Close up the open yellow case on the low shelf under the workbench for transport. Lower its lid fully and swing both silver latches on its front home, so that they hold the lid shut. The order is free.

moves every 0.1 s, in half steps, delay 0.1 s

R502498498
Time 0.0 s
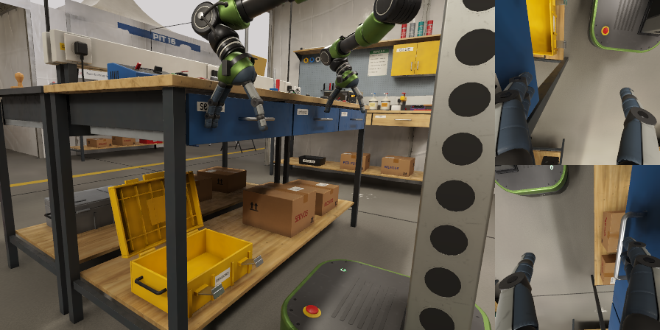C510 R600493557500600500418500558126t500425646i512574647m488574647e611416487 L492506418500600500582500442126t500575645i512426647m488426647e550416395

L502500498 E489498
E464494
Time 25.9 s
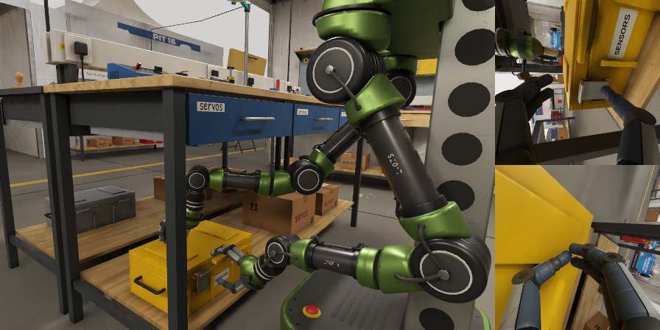C510 R432601479426567505433425504000t500485640i512494641m488494641e547550482 L484612448420520556516598489072t500545646i512456647m488456647e585559361

R563486595500504503500t500507497i500495497m500494497 L587544605500518500500
R566494600501504502500t500492506i500513507m500513507 L583540608502518499500
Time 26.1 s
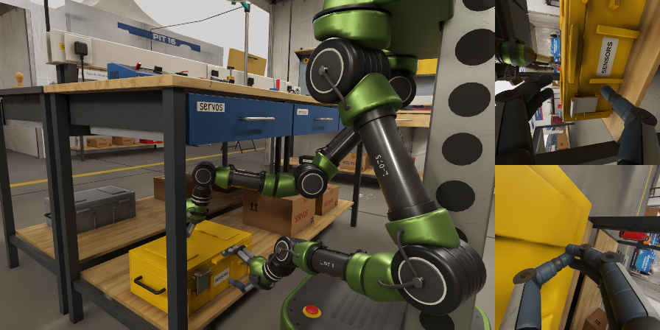C510 R437599486425566505434425505000t500487639i512492640m488492640e552554485 L491616456423519560515598488072t500545646i512456647m488456647e574560354

R567498602501504502500 L578534604502520499500
R567498602t500495504m500511505 L568524596500520500500
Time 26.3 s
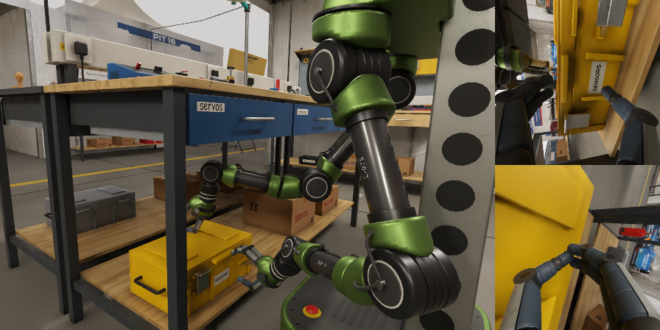C510 R442599494425566506434425505000t500484642i512497644m488497644e557557488 L497619465426519564515598487073t500545646i512456647m488456647e563562353

R567500602500504500500t500500502 L558514589500520500500
R567500602500504500500t500503500i500501500m500501500 L548502581500518500500
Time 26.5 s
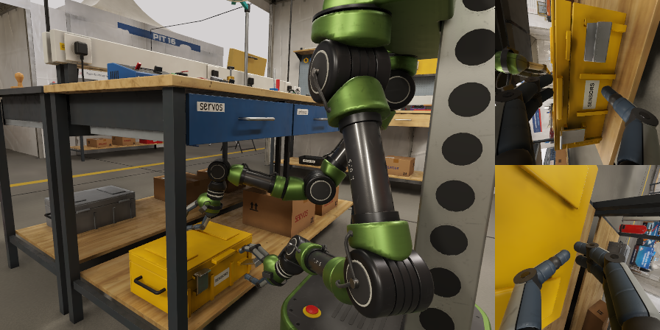C510 R447599502425566507435425506007t500480645i512504647m488504647e561560491 L503621472429519568514598487073t500546646i512456647m488456647e556565355

R565502599t500503500 L539490576500518500500
R548518574t500505500 L524474559500514500500
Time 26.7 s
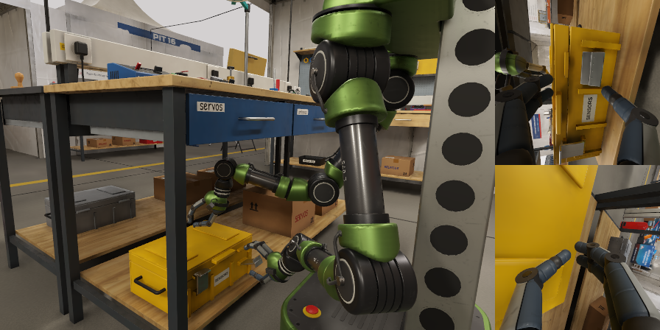C510 R452599510425566507435425507005t500482645i512504647m488505647e566563493 L507621479433519571513598486073t500546646i512456647m488456647e552567359

R528536544 L509458540
R513548515500502500500t500504500 L494448526
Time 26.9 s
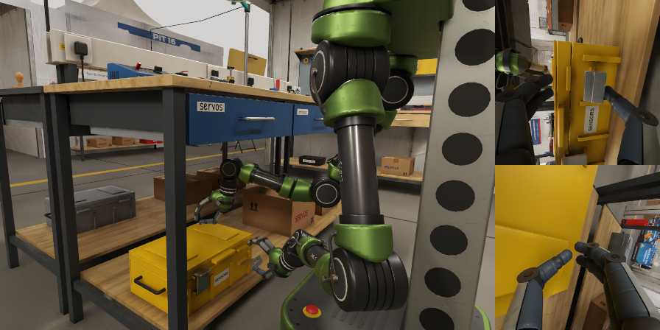C510 R456600517425566507435425507002t500485645i512504647m488504647e569564495 L509619484436519574513598486073t500546646i512456647m488456647e551568362

R507550503t500505500 L483444517
R505544497 L474446518
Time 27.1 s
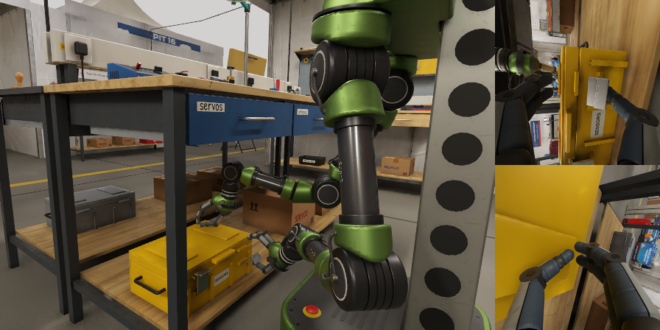C510 R457604518425566508435425507000t500488645i512504647m488504647e571565496 L508615486436519575513598486073t500546646i512456647m488456647e551568363

R508544494t500502501 L468452520t500499500
R508540494t500500502 L464464525
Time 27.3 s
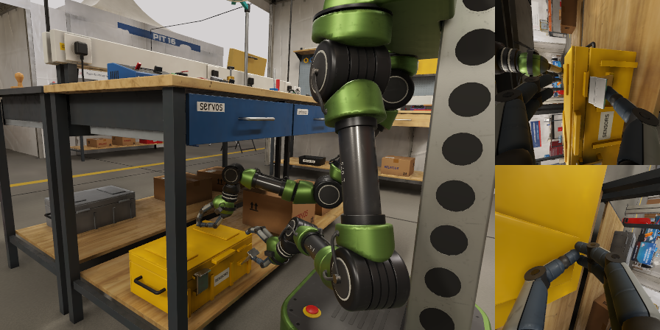C510 R457605518425566508435424507000t500495643i512505647m488505647e571565495 L506611487436519575513598486073t500546646i512456647m488456647e552568364

R510540493t500497501i500497499m500497499 L462478527
R509536491t500497501i500495498m500495498 L464488525
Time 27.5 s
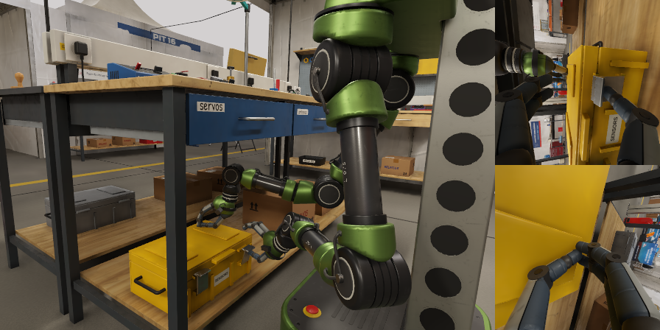C510 R458606517426567508434425507000t500499643i512506647m488506647e571565495 L503608489436519575512598486073t500546646i512456647m488456647e553569366

R510534490i500495498m500495498 L469496522
L471496521501500502500
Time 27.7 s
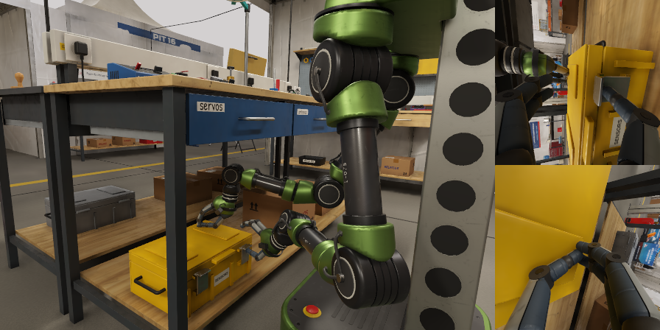C510 R458606517426567508433426507000t500500643i512506647m488506647e571565495 L502607490437520575514598485074t500547645i512456647m488456647e554570368

Rm500496499 L476498517
Rt500494502i500496499
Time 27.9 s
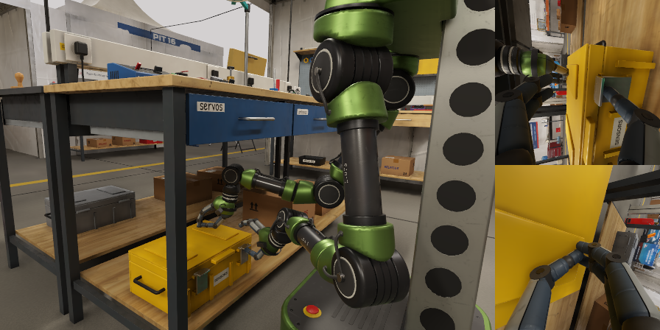C510 R458606517426567508433426507000t500500643i512507647m488507647e571565495 L501607491437522574515597484075t500548644i512456647m488456647e554570369

Lt500496502
R510532493 L484500512
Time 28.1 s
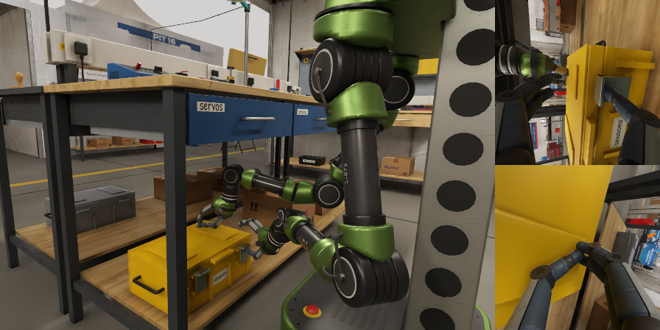C510 R458606517426567508433426507000t500501643i512507648m488507648e571565495 L500607491437523574516597484075t500548644i512456647m488456647e554570370

Rt500493502i500496498m500496498 Lt500495502
hold
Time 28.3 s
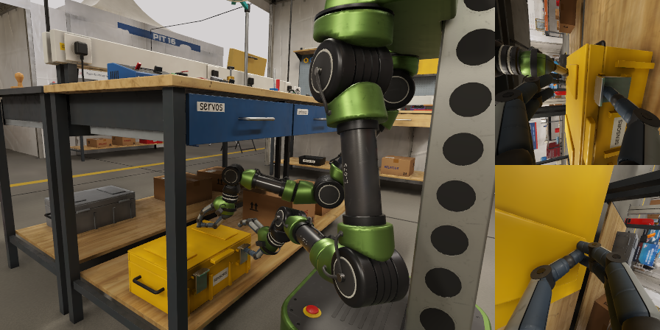C510 R458606517426567508433426507000t500501643i512507648m488507648e571565495 L500607491437523574516597483075t500548645i512456647m488456647e554570370

Lt500494502
R510536493 L483500514
R510540493t500493502 L478500518t500494501
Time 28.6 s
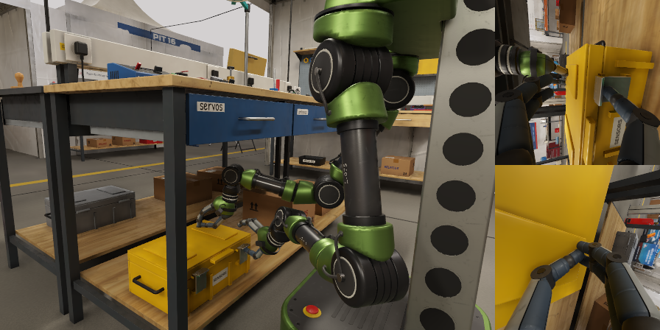C510 R458606517426567508433426507000t500501643i512507648m488507648e571565495 L500607491437523574516597483074t500547646i512456647m488456647e554570370

L478500518t500494501
Rt500492502i500496499m500496499 Lt500493501
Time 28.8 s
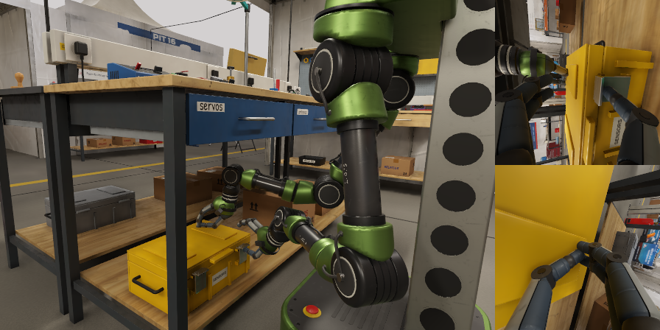C510 R458606517426567508433426507000t500502643i512508648m488508648e571565495 L500607491437523574516597483074t500547646i512456647m488456647e554570370

Ri500496499m500496499
Rt500491502i500496499
Lt500493501
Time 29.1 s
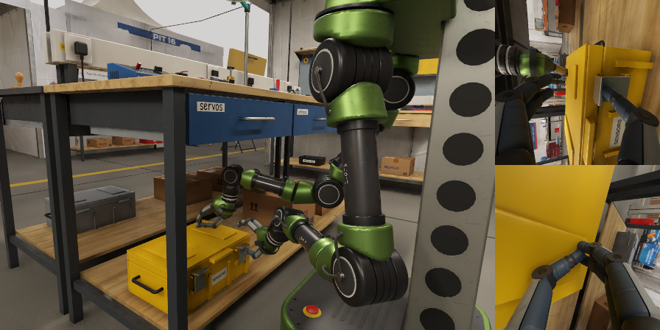C510 R458607517426567508433426507000t500502643i512508648m488508648e571565495 L499607492437524574517597483074t500547646i512456647m488456647e554571371

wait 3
R511508492499502508500t500488503i500499499m500499499 L506498498t500492501
R514478492501504512500t500478504i500510500m500510500 L527498479
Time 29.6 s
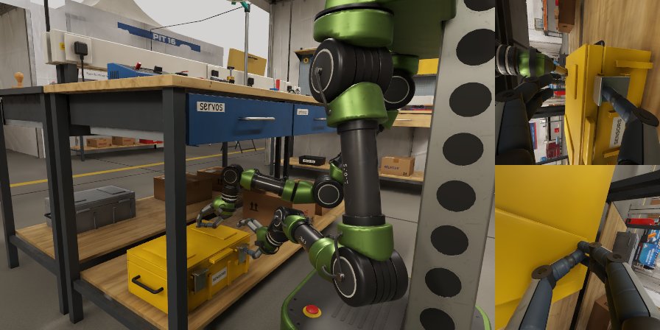C510 R458607517426567508433426507000t500502643i512508648m488508648e571565495 L499607492437524574517597483074t500546646i512456647m488456647e554571371

R523448491502504516500t500464503i500524499m500524499 L536494455505500507500t500492500
R535426490503506518500t500462502i500528499m500528499 L535490431500498503500
